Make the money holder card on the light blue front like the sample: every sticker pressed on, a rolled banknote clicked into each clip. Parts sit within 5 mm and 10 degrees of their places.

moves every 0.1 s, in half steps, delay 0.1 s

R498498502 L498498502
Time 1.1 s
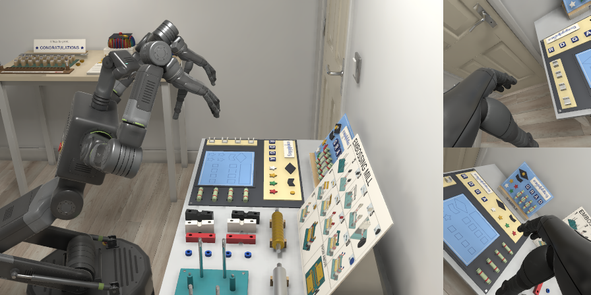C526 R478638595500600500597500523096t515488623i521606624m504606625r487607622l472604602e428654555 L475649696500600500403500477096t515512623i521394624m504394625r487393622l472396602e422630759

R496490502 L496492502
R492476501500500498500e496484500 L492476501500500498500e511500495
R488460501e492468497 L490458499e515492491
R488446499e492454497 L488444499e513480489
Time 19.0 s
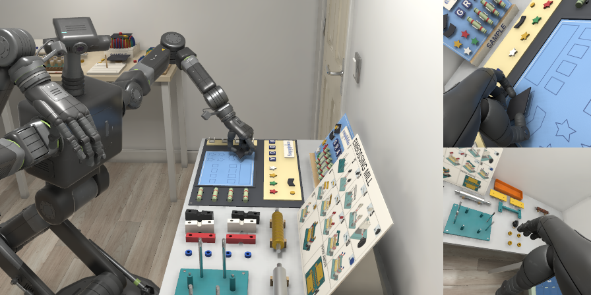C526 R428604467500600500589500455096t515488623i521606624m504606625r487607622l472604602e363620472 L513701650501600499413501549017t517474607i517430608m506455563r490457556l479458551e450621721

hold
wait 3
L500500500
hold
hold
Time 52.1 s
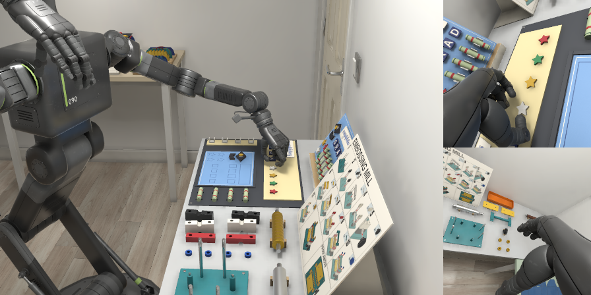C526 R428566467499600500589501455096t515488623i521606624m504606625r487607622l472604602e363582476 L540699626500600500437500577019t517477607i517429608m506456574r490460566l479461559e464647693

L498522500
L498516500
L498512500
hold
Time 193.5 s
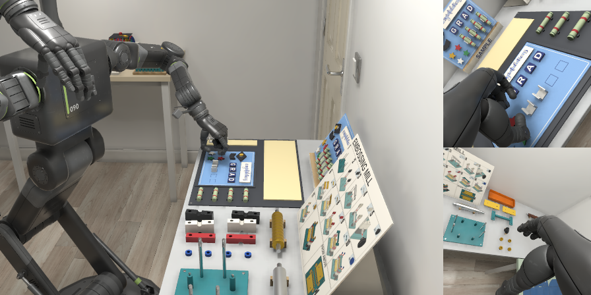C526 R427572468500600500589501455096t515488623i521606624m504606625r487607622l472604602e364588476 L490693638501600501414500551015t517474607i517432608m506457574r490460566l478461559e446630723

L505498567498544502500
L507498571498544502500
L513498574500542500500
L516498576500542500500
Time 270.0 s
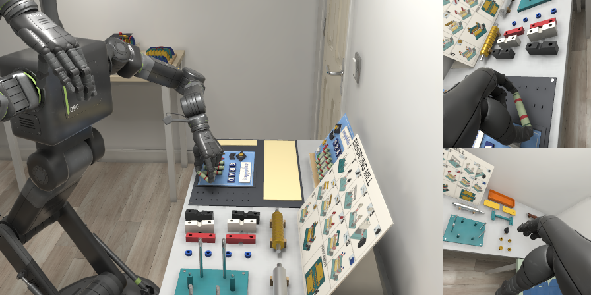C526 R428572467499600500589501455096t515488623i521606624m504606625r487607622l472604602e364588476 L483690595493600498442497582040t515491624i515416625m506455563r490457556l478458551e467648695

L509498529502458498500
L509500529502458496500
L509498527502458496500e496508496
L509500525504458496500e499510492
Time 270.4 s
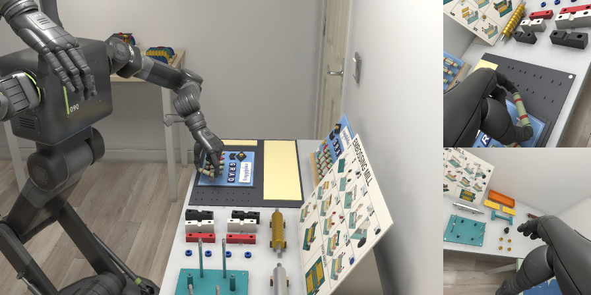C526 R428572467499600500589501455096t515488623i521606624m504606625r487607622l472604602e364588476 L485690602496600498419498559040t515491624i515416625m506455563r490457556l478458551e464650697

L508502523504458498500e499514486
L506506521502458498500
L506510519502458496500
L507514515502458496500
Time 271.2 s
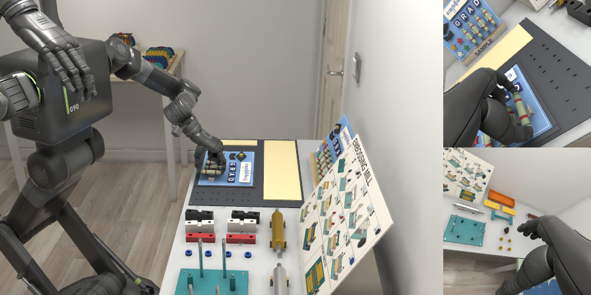C526 R428572467499600500589501455096t515488623i521606624m504606625r487607622l472604602e364588476 L488693608500600499401500513040t515491624i515416625m506455563r490457556l478458551e462657690

hold
hold
L502504502500498500500
L500510502502496500500
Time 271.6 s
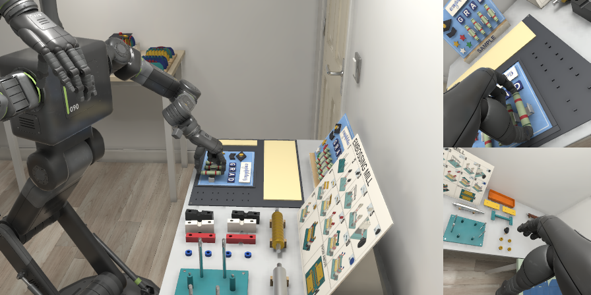C526 R428572467499600500589501455096t515488623i521606624m504606625r487607622l472604602e364588476 L488694608500600500401500510040t515491624i515416625m506455563r490457556l478458551e462658690

L500516502
L500518500
L500516500
L500514502
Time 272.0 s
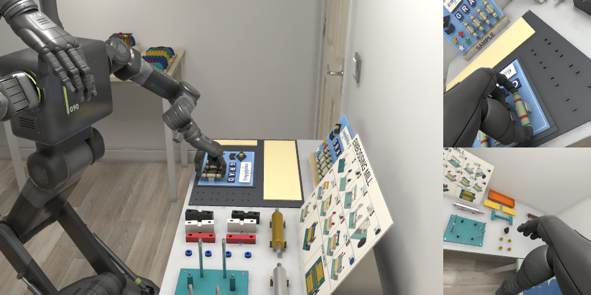C526 R428572467499600500589501455096t515488623i521606624m504606625r487607622l472604602e364588476 L488698608500600501400500509040t515491624i515416625m506455563r490457556l478458551e461659689

L500514502
L500514502
L500514502
L500518502
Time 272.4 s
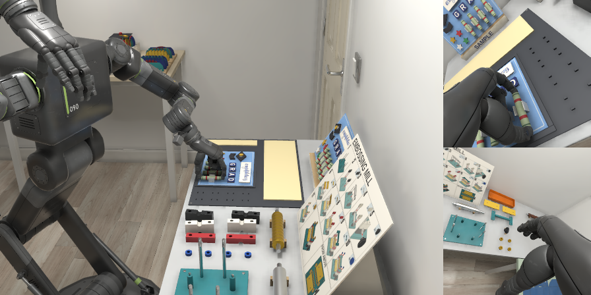C526 R427572467500600500589500455096t515488623i521606624m504606625r487607622l472604602e364588476 L488699608501600500400501509040t514491624i515416625m506455563r490457556l478458551e461660689

L500518502500500502500
Lt502470495i503529495
L500508504
L498502504
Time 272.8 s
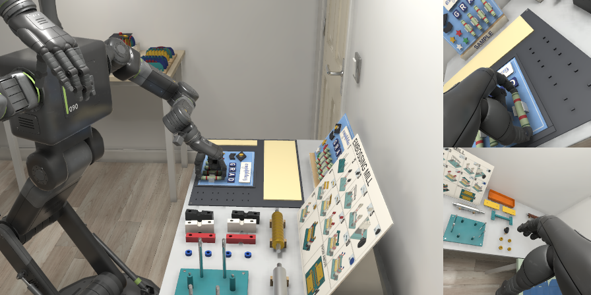C526 R427572467500600500589500455096t515488623i521606624m504606625r487607622l472604602e364588476 L488699608500600500400500508040t514491624i515416625m506455563r490457556l478458551e461660689

L498498504
L498496502t502478498i502521498
Lt500493500i500507500
Lt500501500i500499500
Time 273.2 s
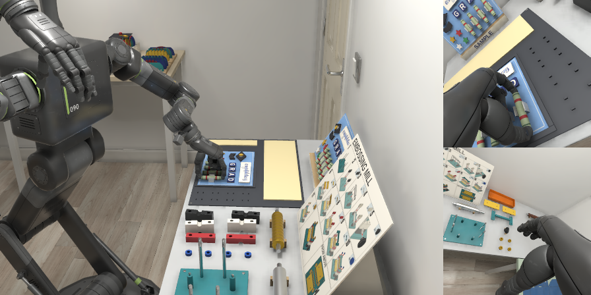C526 R428572467499600500589501455096t515488623i521606624m504606625r487607622l472604602e364588476 L488699608500600500400500509041t514491624i515416625m506455563r490457556l478458551e461660689

L500498502t500501500
Lt500502500i500499500
Lt500502500i500499500
Lt500506500i500495500m500500502r500501501l500501501
Lt500506500i500493500m500501505r500503503l500500503
Li500495500m500500506r500502506l500501504
Lt501502500m500500506l501503504
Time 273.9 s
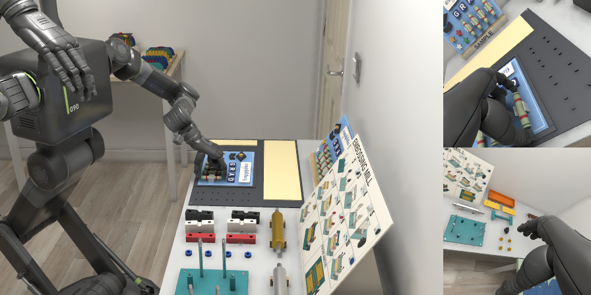C526 R428572467499600500589501455096t515488623i521606624m504606625r487607622l472604602e364588476 L488699608500600500400500509051t514498624i515408625m506456566r490460558l478459553e461660689

L500496502t501500500m500500506r500500503l501502505
L500486502m500501505r500500502l500500503
L502474500r500500502l500500503e512488497
L516474502r500500502
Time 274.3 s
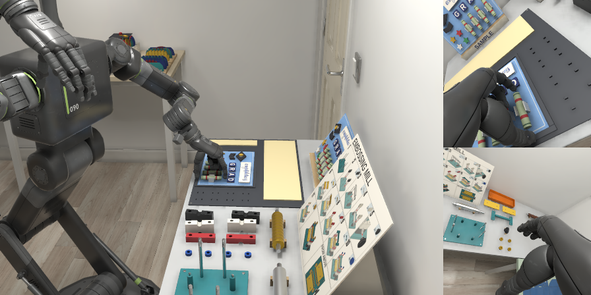C526 R428572467499600500589501455096t515488623i521606624m504606625r487607622l472604602e364588476 L488697608500600500400500509052t515499624i515407625m506456573r490460563l478460558e462659689

L530484501r500500502
L548494501r500500502
L556498500r500500502
L550500501
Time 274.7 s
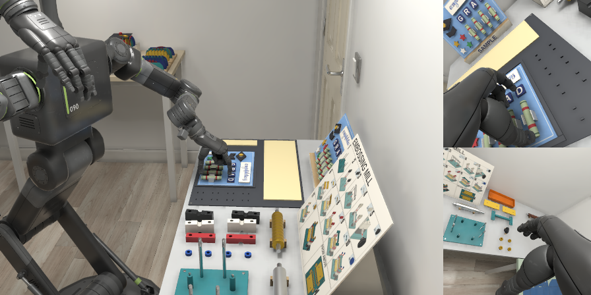C526 R428572467500600500589501455096t515488623i521606624m504606625r487607622l472604602e364588476 L494695608500600501400500509052t515499624i515407625m506456574r490460565l478461559e464656689

L534504501
L518508502
L506510503
L500518502
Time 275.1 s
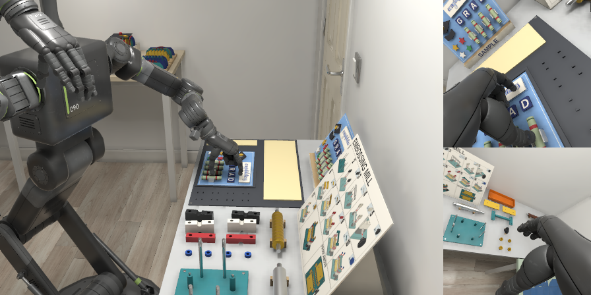C526 R428572467499600500589501455096t515488623i521606624m504606625r487607622l472604602e364588476 L500696608499600501400499509052t515499624i515407625m506456574r490460566l478461559e465656689

L500522502
L498524502
hold
Lt501497501
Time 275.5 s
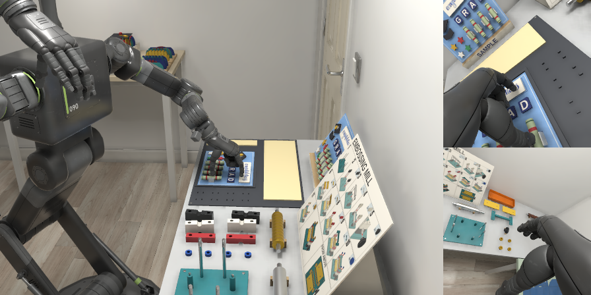C526 R427572467500600500589500455096t515488623i521606624m504606625r487607622l472604602e364588476 L501697608499600500400499509054t514501624i515407625m506456574r490460566l478461559e464656689

Lt502497501
Lt503496501
L495514506
L496500504
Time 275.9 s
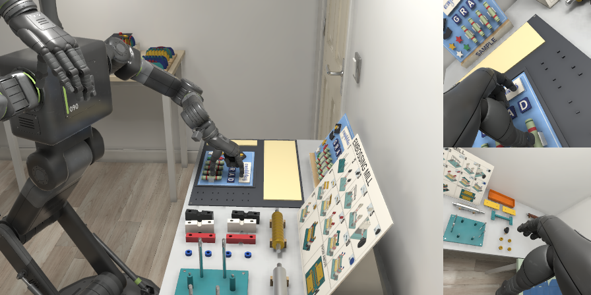C526 R427572467500600500589500455096t515488623i521606624m504606625r487607622l472604602e364588476 L501697608498600500400498509054t513501624i515407625m506456574r490460566l478461559e464656688

L498490504t503496501
L498484502
L497470506500504496500t500506500i500494500
L496450516500508498500t499513499i500489499
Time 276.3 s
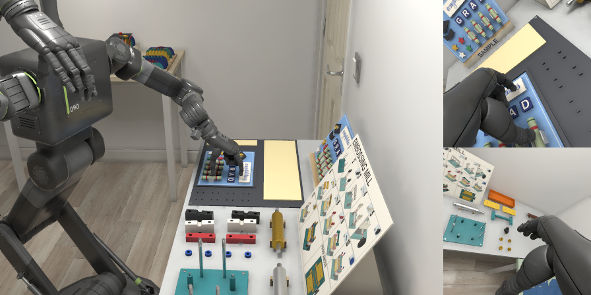C526 R428572467499600500589501455096t515488623i521606624m504606625r487607622l472604602e364588476 L500695608499600500400499509050t516497625i515407625m506456574r490460566l478461559e465656688

L494434536500518498500t499514498i501489498e507450551
L490430557498530500500
L488446579500540500500t500504499
L485470591500544500500
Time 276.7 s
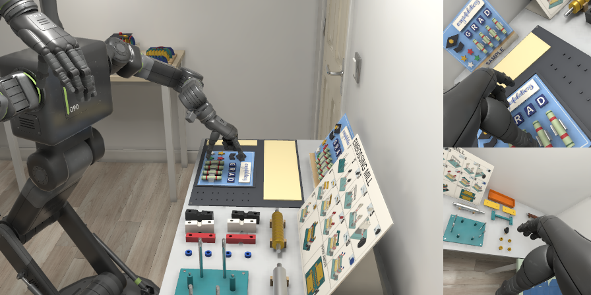C526 R428572467499600500589501455096t515488623i521606624m504606625r487607622l472604602e364588476 L499683616500600500403500524070t515511623i515395624m506456574r490460566l478461559e465648697

L482482599500544500500
L482474601500544502500
L482462595500542502500
L485456585500542502500
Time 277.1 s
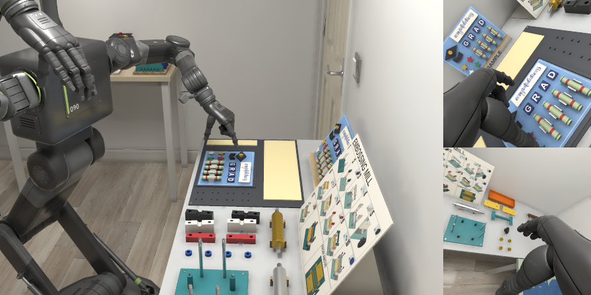C526 R428572468499600500589501455096t515488623i521606624m504606625r487607622l472604602e364588476 L496678635500600501414500551071t515512623i516395623m506456574r490460566l478461559e453623720

L489458567498536500500
L493468548498526500500
L497482528498516500500
hold
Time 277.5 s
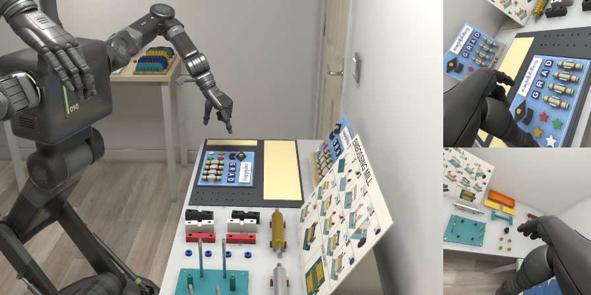C526 R427572468500600500589500455096t515488623i521606624m504606625r487607622l472604602e364588476 L493671647500600500428500569071t515512623i516395623m506456574r490460566l478461559e441595728

hold
hold
hold
hold
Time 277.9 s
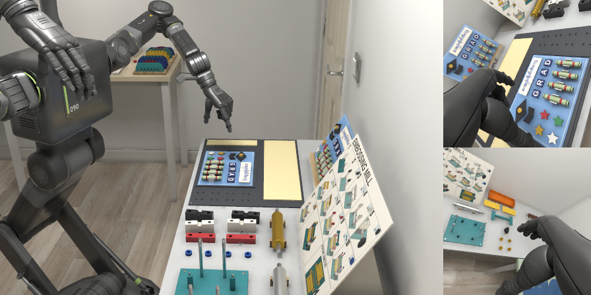C526 R428572468499600500589501455096t515488623i521606624m504606625r487607622l472604602e364588476 L494671648500600500429500570071t515512623i516395623m506456574r490460566l478461559e440592728

L500498500
hold
hold
hold
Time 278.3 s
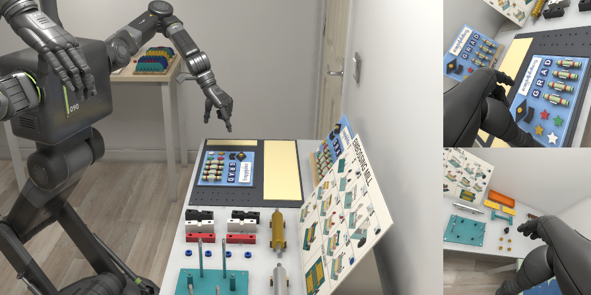C526 R427572468500600500589500455096t515488623i521606624m504606625r487607622l472604602e364588476 L493671648500600500429500570071t515512623i516395623m506456574r490460566l478461559e440592728

hold
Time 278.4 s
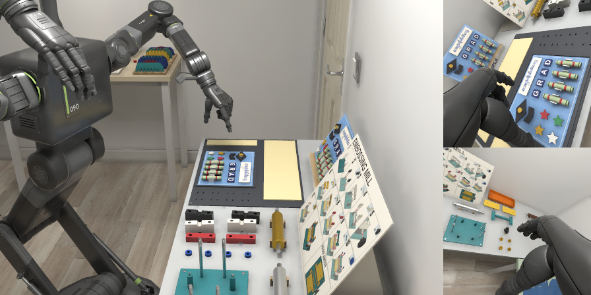C526 R427572468500600500589500455096t515488623i521606624m504606625r487607622l472604602e364588476 L493671648500600500429500570071t515512623i516395623m506456574r490460566l478461559e440592728

hold
hold
hold
hold
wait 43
done
